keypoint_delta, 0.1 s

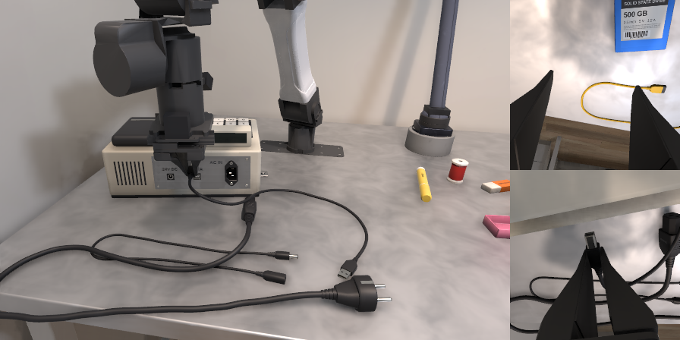R -94 225 473, 0 100 2, 100 0 5, 11. L 646 189 320, -4 100 -4, 99 4 -15, 75. Camera 301, 1 43 90, 100 -2 0

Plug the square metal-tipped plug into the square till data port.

R500500500505499501495499500 L500500500
